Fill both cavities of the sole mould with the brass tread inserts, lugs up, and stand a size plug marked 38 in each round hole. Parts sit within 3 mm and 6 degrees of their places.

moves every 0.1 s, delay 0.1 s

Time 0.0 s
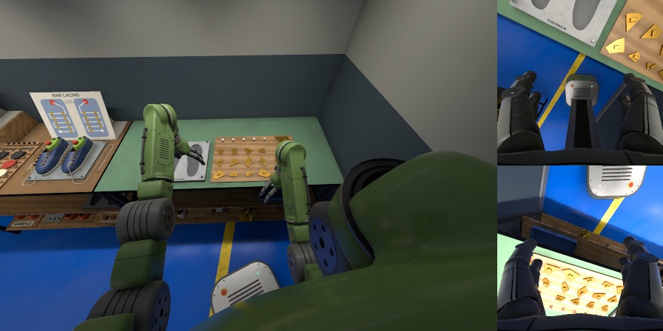C555 R536664334500600500409500458126t518426647i518574647m482574647r482426647e542627261 L434645354500600500591500542126t518574647i518426647m482426647r482574647e445597279 E475554

R500499499 L500499499
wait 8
R498500498 L499500498t500499500i500501500m500501500r500499500
R492501498 L498500494500499500500t500494500i500506500m500506500r500494500
R483502497 L496500490500497500500t500488500i500512500m500512500r500488500
R469504492 L492501483500495500500t500489500i500511500m500511500r500489500
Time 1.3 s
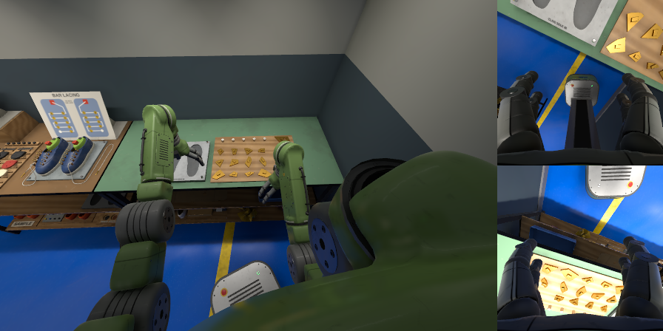C555 R533665333500600500409500458126t518426647i518574647m482574647r482426647e542628261 L434645353500600500590500543123t518570647i518430647m482430647r482570647e444598278 E475554

R457506487 L489501476500492500500t500491500i500511500m500511500r500489500
R453510478e503506494 L486502469499490499500t500494500i500511500m500511500r500489500
R455513471e506505490 L483502465499488499500t500495500i500511500m500511500r500489500
R465515466 L483502464499487500500t500495500i500511500m500511500r500489500
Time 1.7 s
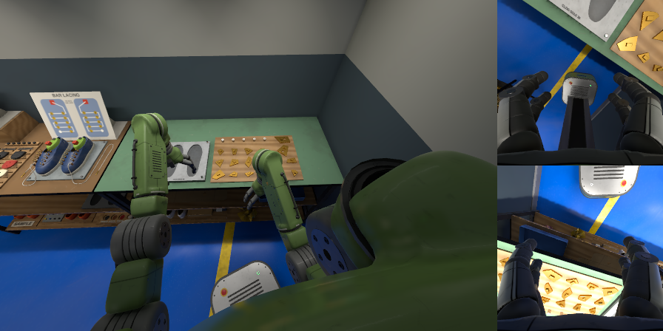C555 R515669327501600500409501458126t518426647i518574647m482574647r482426647e543630260 L429646342501600500584499555096t518557647i518445647m482445647r482555647e443601270 E475554

R477516465 L484503465499487500500t500493500i500511497m500511497r500489497
R489518467 L484502467498487499500t500492499i500511492m500511492r500489492
R499520468 L484502468498487499500t500492499i500512486m500512486r500488486
R507522470 L484502470498487500500t500491496i500512487m500512487r500488487
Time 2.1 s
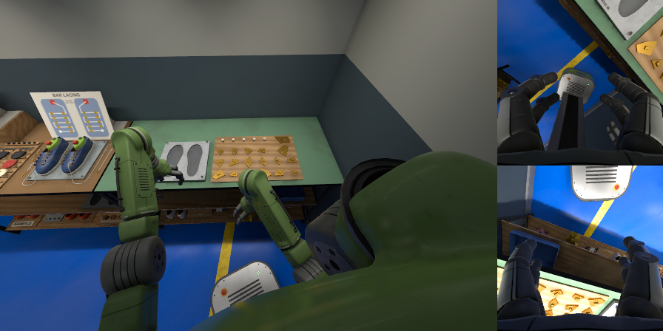C555 R507676313501600500409501458126t518426647i518574647m482574647r482426647e548634254 L422647328502600500572499570072t518548646i518461641m482461641r482539641e442605259 E475554

R513523472 L485502470498487500500t500491493i500511492m500511492r500489492
R518525473 L485502471499487499500t500491490i500511497m500511497r500489497
R521527474 L485502473499487499500t500488488i500510499m500510499r500490499
R523529476 L484501474499487500500t500490491i500506499m500506499r500494499
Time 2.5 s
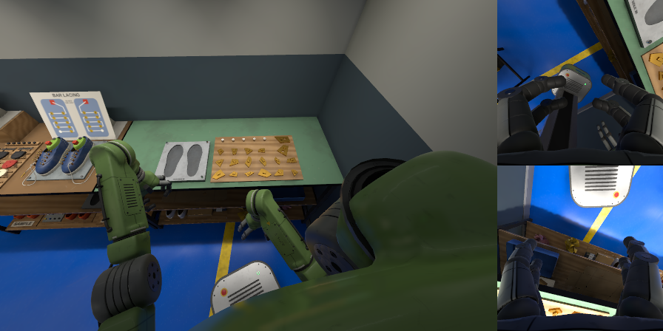C555 R513687301500600500409500458126t518426647i518574647m482574647r482426647e558636242 L415648316503600499556499583045t518536637i518475631m482475631r482525631e441607249 E475554

R524531477 L484501475499488500500t500492496i500505500m500505500r500495500
R523533478e508494483 L485501477499488499500t500494499i500504500m500504500r500496500e498505489
R522534479e510489473 L485500479499488499500t500495500e498505491
R519532481 L486501481499489500500t500493500
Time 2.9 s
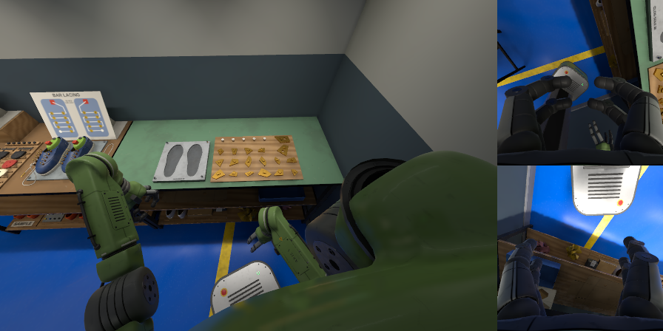C555 R523700292500600499409500458126t518426647i518574647m482574647r482426647e564633230 L408648306504600499540499592028t518525631i518481631m482481631r482519631e441608243 E475554

R514527485 L488500485499491500500t500494500
R509520490 L492500490499494500500t500500499i500501500m500501500r500499500
R506512494 L495500494499496500500t500498498i500505498m500505498r500495498
R503505498 L498500497t500498500i500501500m500501500r500500501
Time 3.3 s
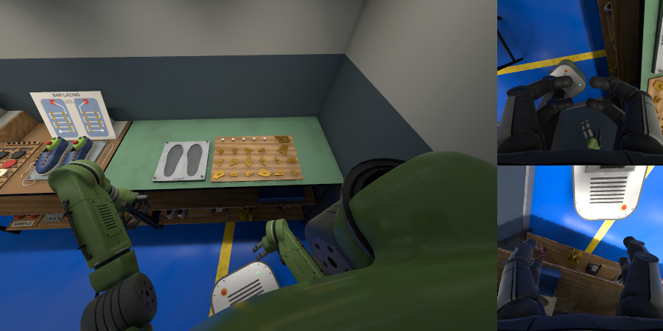C555 R528711286500600500409500458126t518426647i518574647m482574647r482426647e566630222 L403648300505600499529500596022t518520630i518483630m482483630r482517630e440609240 E475554

Lt500497500i500503499m500503499r500497499
Lt500499501i500498501m500498501r500502501
hold
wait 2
Li500499500m500499500
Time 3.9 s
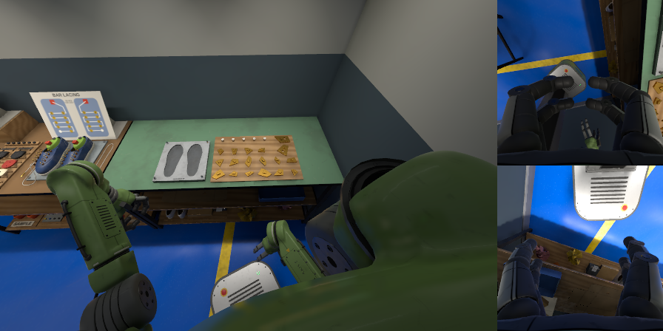C555 R529712286500600500409500458126t518426647i518574647m482574647r482426647e566630222 L403648300504600499528500596019t518518631i518483631m482483631r482517631e440609239 E475554

L501499499
hold
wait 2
B502498498
B507493493
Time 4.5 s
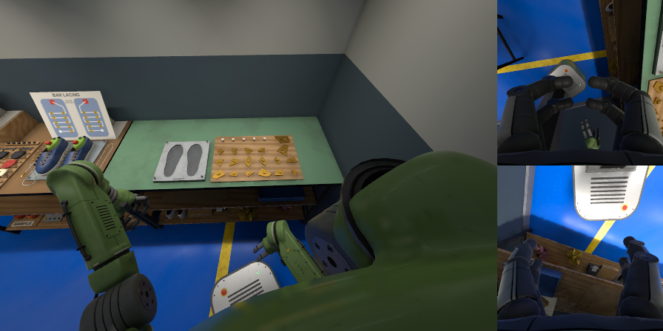C555 R529712286500600500409500458126t518426647i518574647m482574647r482426647e566630222 L403648300504600499528500596019t518518631i518483631m482483631r482517631e441609239 E475554

B515485485
B523477477
B530470470
B535463464
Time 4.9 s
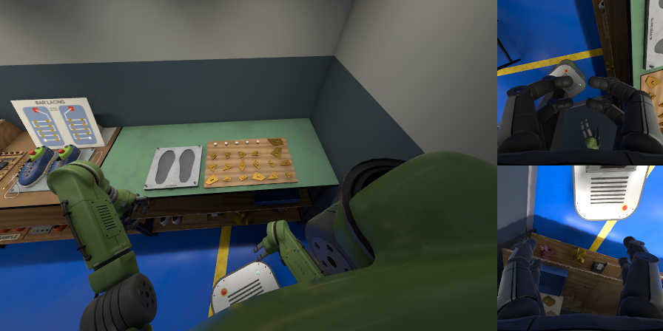C554 R529712287500600500409500457126t518426647i518574647m482574647r482426647e566630223 L404648301505600499528499596019t518518631i518483631m482483631r482517631e441609239 E475554

B540458459
B543454456
B545452454
B545452453
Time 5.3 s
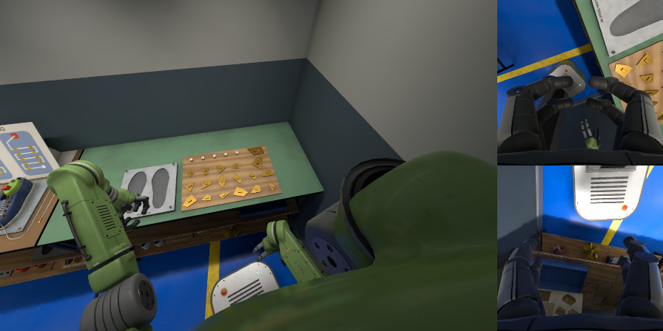C555 R529712286500600500409500458126t518426647i518574647m482574647r482426647e565630219 L404648300505600499528500596019t518518631i518483631m482483631r482517631e440609235 E475554

B544453454
B542455456
B539459460
B535464464
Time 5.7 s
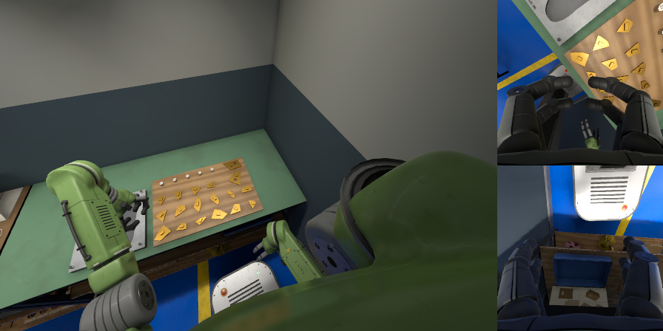C555 R529712285500600500409500458126t518426647i518574647m482574647r482426647e565630219 L403648299504600498528500596019t518518631i518483631m482483631r482517631e439609234 E475554

B528471471
B522478477
B515486485
B507493493
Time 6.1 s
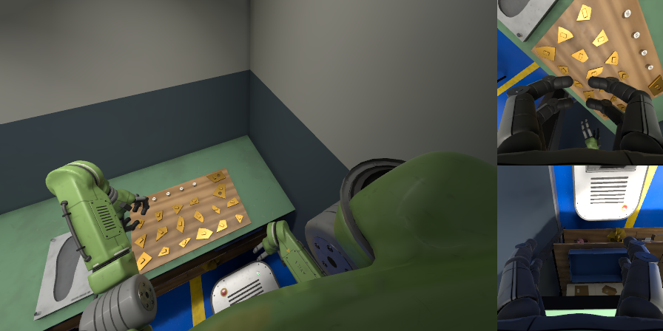C555 R528712285500600499409499458126t518426647i518574647m482574647r482426647e565630219 L403648299504600498528501596019t518518631i518483631m482483631r482517631e439609235 E475554

hold
hold
hold
hold
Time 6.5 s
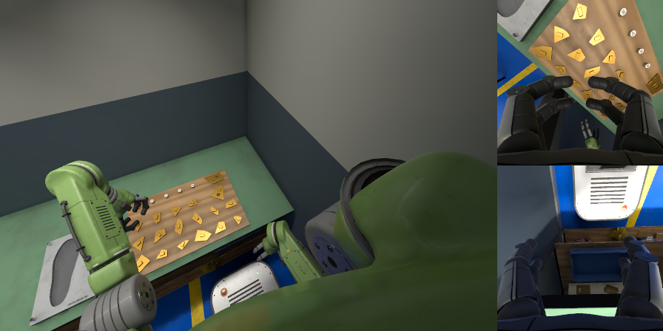C555 R529712286500600500409500458126t518426647i518574647m482574647r482426647e566630222 L403648300504600499528500596019t518518631i518483631m482483631r482517631e441609240 E475554

hold
hold
hold
L500499499
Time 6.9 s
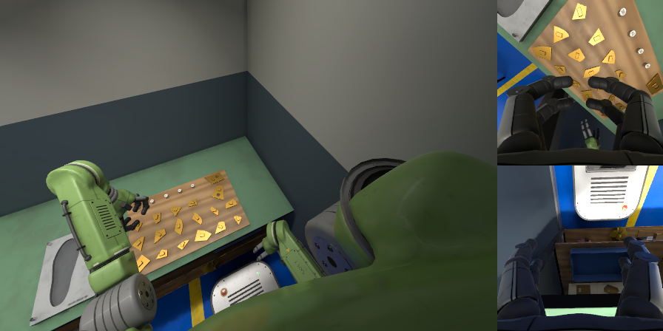C555 R528712286500600500409500458126t518426647i518574647m482574647r482426647e566630221 L403648299504600498528500596019t518518631i518483631m482483631r482517631e440609239 E475554

hold
hold
R500503500e500503500 L500503499e500503500
R500509500e500509500 L501509500e500510500
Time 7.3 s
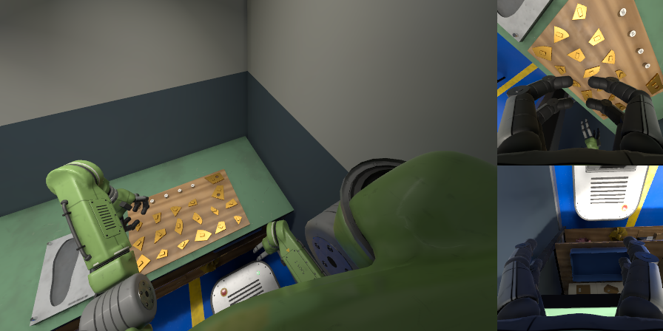C555 R529712286500600500409500458126t518426647i518574647m482574647r482426647e566630222 L403648300504600499528500596019t518518631i518483631m482483631r482517631e441609240 E475554

R500516500e500516500 L501517500e500517500
R501523500e500521500 L500522500e500522500
R501527499e499523501 L500527499e500526500
R500525499e500523501 L500526499e500525500
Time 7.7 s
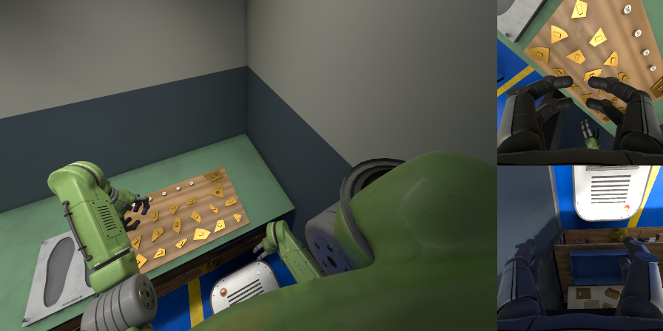C555 R529713286500600500409500458126t518426647i518574647m482574647r482426647e566629222 L403649300504600499528500596019t518518631i518483631m482483631r482517631e440608239 E475554

R500522500e500522500 L500523499e500522500
R500520500e500522500 L501519500e500520500
R500521500e500522500 L501520500e500521500
R500521500e500522500 L501521499e500521500
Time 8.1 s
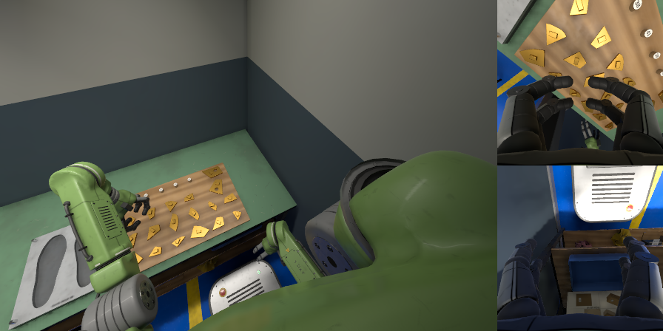C555 R528713286500600500409500458126t518426647i518574647m482574647r482426647e566629222 L403649300504600499528500596019t518518631i518483631m482483631r482517631e441609239 E475554

R500521500e500522499 L500521499e500521500
R501517499e501521499 L500516500e500519501
R501510499e501515499 L500510500e499512501
hold
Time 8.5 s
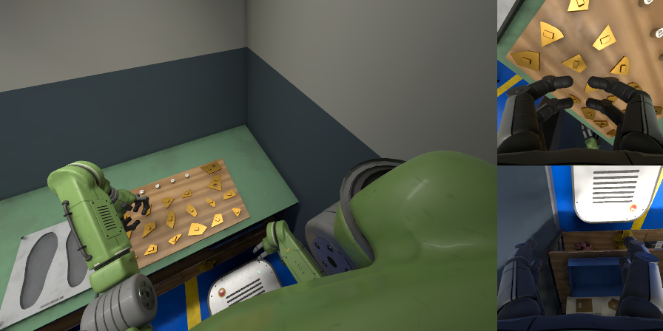C555 R529712286500600500409500458126t518426647i518574647m482574647r482426647e566629222 L403648300504600499528500596019t518518631i518483631m482483631r482517631e441608239 E475554

hold
hold
hold
hold
R500500500 E513500
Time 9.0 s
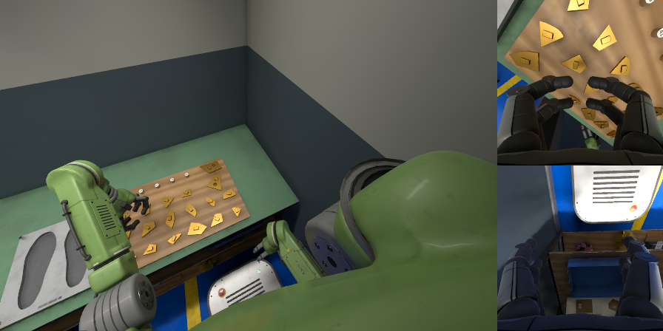C555 R529712286500600500409500458126t518426647i518574647m482574647r482426647e566630222 L403648300504600499528500596019t518518631i518483631m482483631r482517631e440609239 E475554

E540500
E574501
E606501
E626502
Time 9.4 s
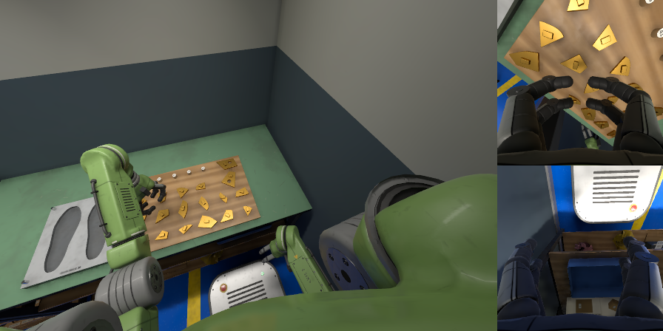C555 R536712282500600500404500470126t518426647i518574647m482574647r482426647e564630213 L414648313504600498541500591019t518518631i518483631m482483631r482517631e442609248 E483554

E633502
E623501
E599501
E564501
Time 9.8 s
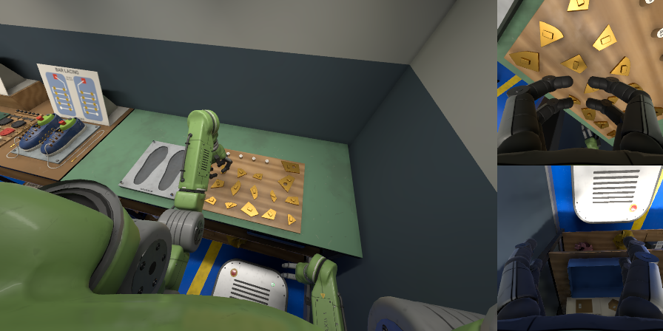C555 R559712254500600500405500530126t518426647i518574647m482574647r482426647e543630181 L477648349502600496586500552019t518518631i518483631m482483631r482517631e463609279 E518554

hold
hold
hold
hold
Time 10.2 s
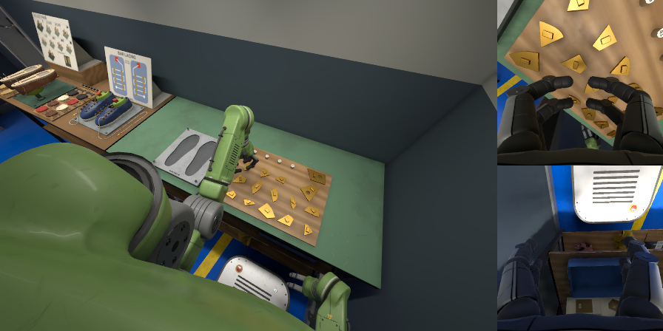C555 R562711245500600500411500545126t518426647i518574647m482574647r482426647e535630175 L496648352502600496593500537019t518518631i518483631m482483631r482517631e471609285 E527554

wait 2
L506499498
L514499496500499500500
L526500494500498500500
L538500492500497500500
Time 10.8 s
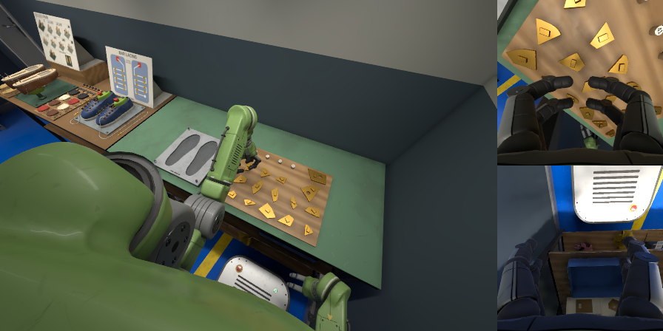C555 R563711244500600500411500545126t518426647i518574647m482574647r482426647e535630175 L498648351502600496593500537019t518518631i518483631m482483631r482517631e473609285 E527554

L551500489500496500500
L560500487500495499500
L564499487500495499500e526499510
L564500487500496499500e528492510
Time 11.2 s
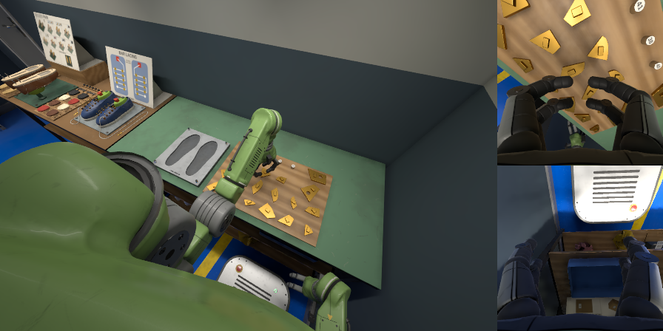C555 R563711244500600500411500545126t518426647i518574647m482574647r482426647e535630175 L517648348501600496591501542019t518518631i518483631m482483631r482517631e480610288 E527554

L564504486500496499500e530493509
L565510486500495499500e532499508
L564517486501495498500
L562522487501495498500
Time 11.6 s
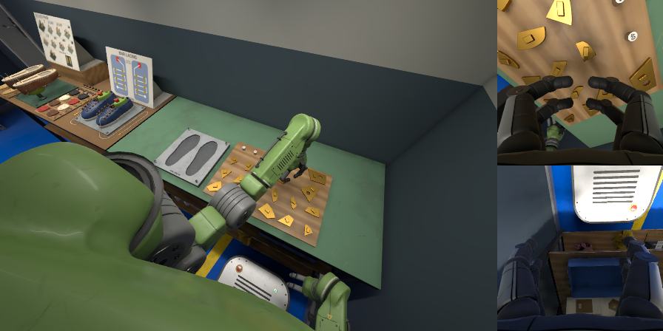C555 R562711244500600500411500545126t518426647i518574647m482574647r482426647e535630175 L548650341501600495587502549020t518518631i518483631m482483631r482517631e494607293 E527554

L555525489501496498500
L545525491501496498500
L530520493
L517513496
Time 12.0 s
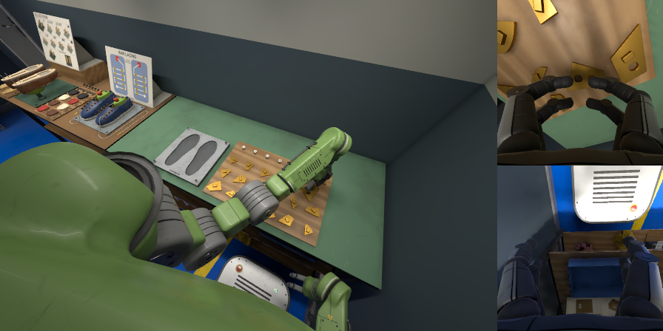C555 R562711244500600500411500545126t518426647i518574647m482574647r482426647e534630175 L572660336501600496584502554020t518518631i518483631m482482631r482517631e509610295 E527554

L507506498500499498500
hold
hold
hold
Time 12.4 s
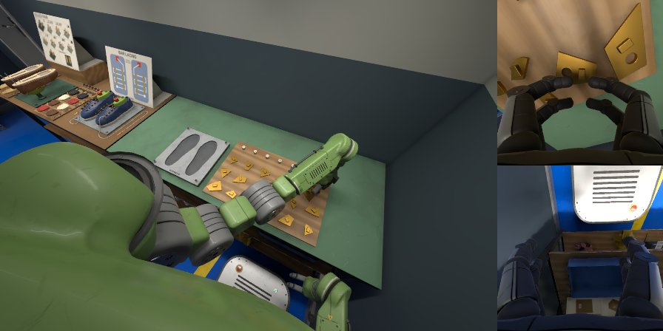C555 R562711244500600500411500545126t518426647i518574647m482574647r482426647e534630175 L577664335502600496583501555020t518518631i518483631m482482631r482517631e512610296 E527554

hold
L498500500
hold
hold
